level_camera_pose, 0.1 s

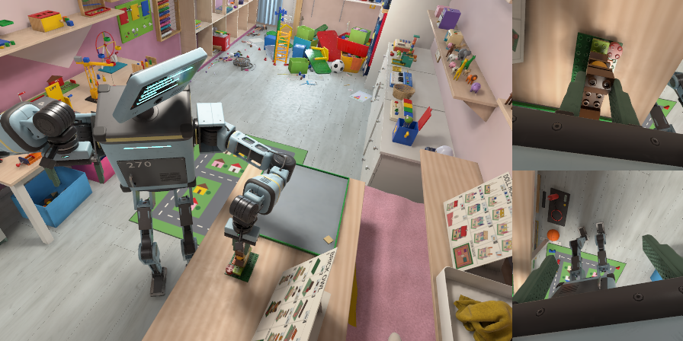R -468 656 674, 0 100 0, -98 0 -19, 110. L 18 935 658, 0 100 0, -95 0 33, 31. Base. Camera 1081, 5 65 76, 100 -8 0
R383664418500600500402500481110 L504734415500600500405500533031 B500500500

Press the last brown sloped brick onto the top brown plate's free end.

L504736415500600500405500532000
